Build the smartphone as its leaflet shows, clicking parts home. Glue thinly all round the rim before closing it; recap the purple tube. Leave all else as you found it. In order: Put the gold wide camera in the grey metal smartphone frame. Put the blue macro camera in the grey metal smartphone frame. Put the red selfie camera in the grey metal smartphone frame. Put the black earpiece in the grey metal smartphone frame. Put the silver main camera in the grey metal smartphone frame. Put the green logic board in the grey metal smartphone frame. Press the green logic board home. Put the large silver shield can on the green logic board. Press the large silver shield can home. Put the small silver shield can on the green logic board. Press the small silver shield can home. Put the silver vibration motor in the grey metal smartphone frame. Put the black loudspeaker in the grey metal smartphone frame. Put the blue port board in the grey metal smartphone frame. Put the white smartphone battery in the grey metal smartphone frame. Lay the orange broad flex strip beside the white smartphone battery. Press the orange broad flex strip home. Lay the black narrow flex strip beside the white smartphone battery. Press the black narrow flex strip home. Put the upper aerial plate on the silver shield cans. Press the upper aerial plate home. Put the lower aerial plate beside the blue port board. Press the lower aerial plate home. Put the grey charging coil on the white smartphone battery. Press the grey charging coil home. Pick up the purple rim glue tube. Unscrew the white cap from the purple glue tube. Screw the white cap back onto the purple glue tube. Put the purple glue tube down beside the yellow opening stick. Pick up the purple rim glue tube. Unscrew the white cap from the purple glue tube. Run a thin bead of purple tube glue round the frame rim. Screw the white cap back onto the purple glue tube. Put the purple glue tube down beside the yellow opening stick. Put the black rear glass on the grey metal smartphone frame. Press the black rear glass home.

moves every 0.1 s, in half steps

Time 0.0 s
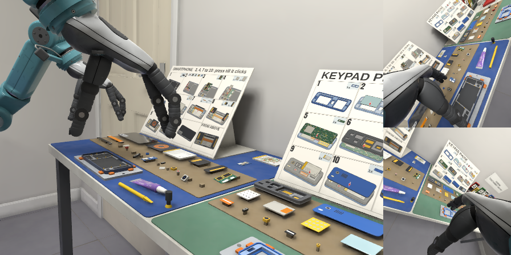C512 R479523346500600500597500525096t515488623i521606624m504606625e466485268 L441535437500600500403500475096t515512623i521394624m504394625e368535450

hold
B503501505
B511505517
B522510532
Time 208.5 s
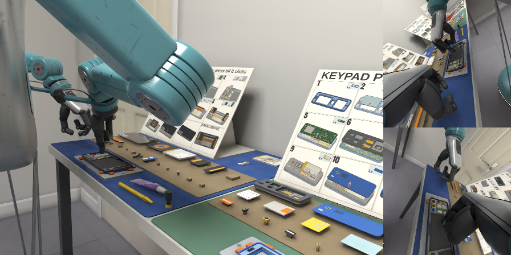C512 R446556435500600501489499599000t522544580i517548624m506544574e494509355 L416556469500600500403500526007t518469606i518437607m506457574e327486494

R525502447500508500500i500499500
R518502464498506500500
R508500483i500499500
R503500494
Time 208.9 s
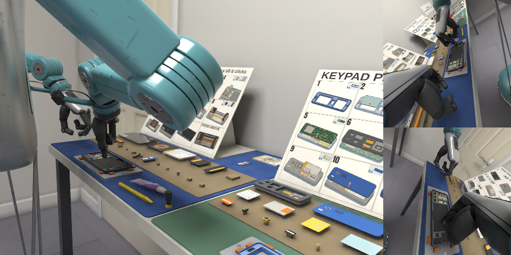C512 R449556429499600500493500600000t522544580i517547624m506544574e496508346 L416556469500600500403500526007t518469606i518437607m506457574e327486494

Ri500501500
hold
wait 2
Ri500502501
hold
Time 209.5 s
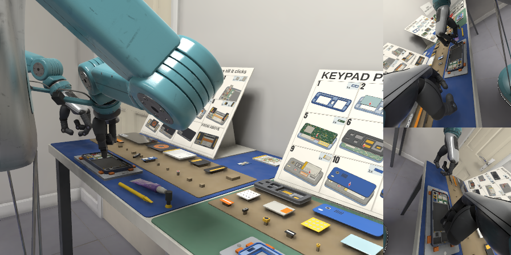C512 R449556428499600500493500600000t522544580i518546624m506544574e496508346 L416556469500600500403500526007t518469606i518437607m506457574e327486494

hold
Rt499500502i499504501
Rt499498518i498517504
Rt496481538i497538504
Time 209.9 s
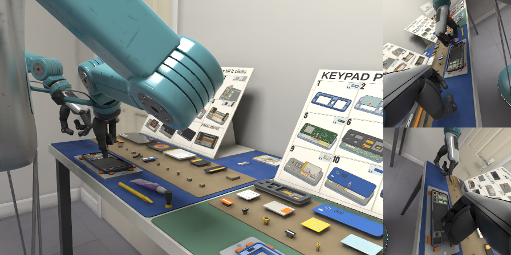C512 R449556428499600500493500600000t521544591i516556627m506544574e496508346 L416556469500600500403500526007t518469606i518437607m506457574e327486494

Rt495458540i498548500
Rt495448525i499542496
Rt498463508
Rt499481499
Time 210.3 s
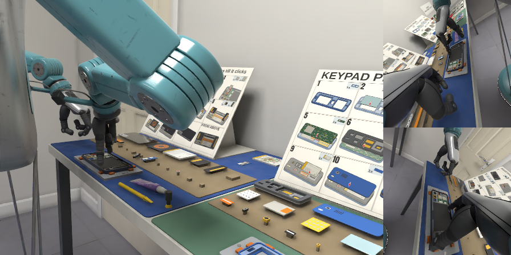C512 R449556428499600500493500600065t515493625i515601625m506544574e496508346 L416556469500600500403500526007t518469606i518437607m506457574e327486494

Rt500492498
Ri501503499
hold
Lt503498501i499497503m500500501
Lt524486502i497478510m500499514
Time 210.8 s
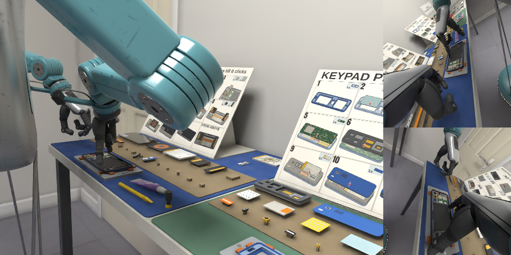C512 R449556428499600500493500600071t515488623i516603625m506544574e496508346 L416556469500600500403500526007t518469606i518437608m506457574e327486494

Lt541469496i501448507m498470546
Lt543454482i504433492m497418544
Lt523446470i510444481m499398515
Lt498453469i509470482m501422486
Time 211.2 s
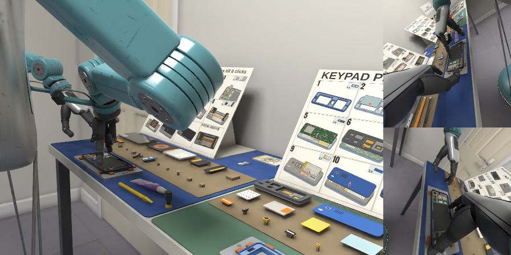C512 R449556428499600500493500600071t515487623i516603625m506544574e496508346 L416556469500600500403500526034t568426594i520368608m503385626e327486494

Lt486469480i506488489
Lt489487492i502500500m500493494
Lt496505504i494522518m499519511
Lt495522512i491555530m499567516
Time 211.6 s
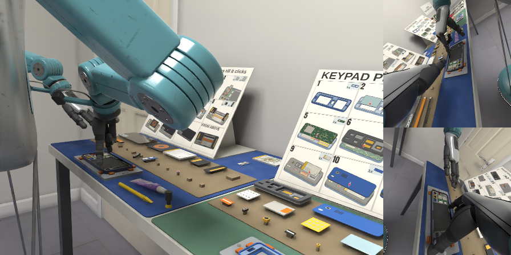C512 R449556428499600500493500600071t515487623i516603625m506544574e496508346 L416556469500600500403500526023t556397576i524363604m504357611e327486494

Lt486536512i492581523m501596484
Lt474545504i498573508m503579458
Lt472539495i501544497m502538456
Lt480526495
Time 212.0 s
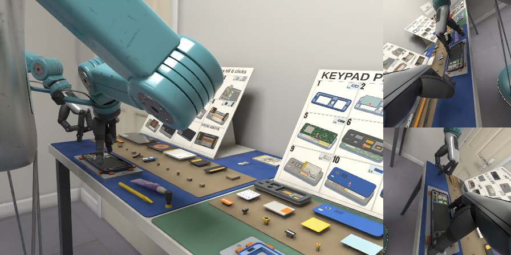C512 R449556428499600500493500600071t515487623i516603625m506544574e496508346 L416556469500600500403500526000t533442585i517447626m506455585e327486494

Lt490512497m500502493
Lt494503497i499499501m500500495
R510500499500496500500t500505502i500494501 L505500491t498501498m500500496
R530500497502488500500t500511502i500488501 L514500476t499500498
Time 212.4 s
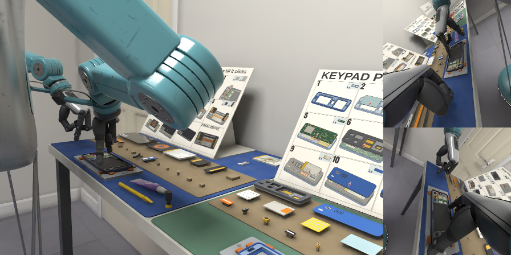C512 R450556428499600500492500600069t515488623i516601625m506544574e497508346 L416556469500600500403500526000t523455582i517452624m506456575e327486494

R556500494502478500500t500512501 L526500457t498501498
R576498492500470500500t500512500i500494498 L534500440t498500498i500502500
R590496491500464500500t500507499i500493490 L543500427e544576477
R597496490500462500500t500504497i500489484 L546500419
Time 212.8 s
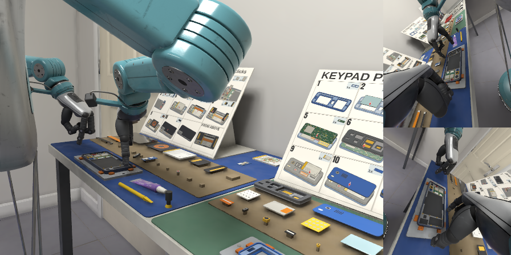C512 R464556427500600500472500596048t515503625i516588624m506544574e505496340 L423556457500600500403500526000t521456580i517453624m506456575e333499490

R601496489500462502500t500506493i500489484 L546500421i500499500
R601496489500462502500t501511484i501491490 L541498427
R580496492502470500500t500510484i501490496 L534498442
R538496496502484500500t500510488i501490499 L524500457
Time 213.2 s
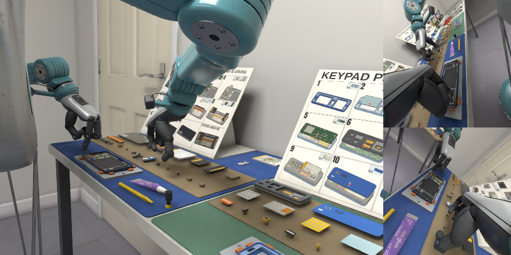C512 R484555425499600501449499586029t517514611i516573608m506544574e510485339 L432556442500600500403500526000t521456580i517452624m506456575e344513482

R508498499t500510495i501488500 L513500474
Rt501510498i501493500 L507500487
Rt501510500i500495500
Rt501508500i500497500 L500500500
